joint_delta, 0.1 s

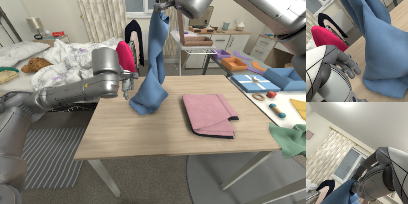R joints 97 40 -48 90 -148 56 -122, 737 87 1233, 75 34 -57, 52 24 82, 0, tips 19 51 132, 24 67 134, 5 56 138, -11 57 132. L joints 56 59 -42 136 47 -102 78, 589 209 915, 8 1 -100, -99 -9 -8, 53, tips 13 -17 134, 25 -86 135, 6 -86 135, -11 -86 131. Torso joints 548. Base. Camera 140 15 1256, 75 13 -65, 16 -99 0

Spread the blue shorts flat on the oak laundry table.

R500500500500500500500500t503528484i499488496m500485492 L485450441488420486538501t500500500i500500500m500500500
